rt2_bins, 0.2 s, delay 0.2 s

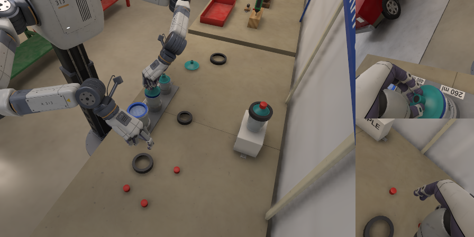R 650 -189 1092, 0 0 -100, 96 29 0, 96, tips 15 -10 124, 24 104 125, 6 105 126, -9 40 66, -21 39 59. L 468 71 1050, -3 -2 -100, 38 92 -3, 9, tips 15 -35 124, 23 -61 125, 6 -57 125, -10 -43 56, -22 -42 51. Base. Camera 1038 -412 1731, -41 47 -78, 76 65 -1

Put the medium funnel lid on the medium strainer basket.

0 128 128 128 128 128 128 0 128 128 128 128 128 128 128 128 128 128 128 128 128 128 128 128 128 125 128 128 128 255 128 128 128 128 128 128 128 128 128 128 128 128 128 128 128 128 128 128
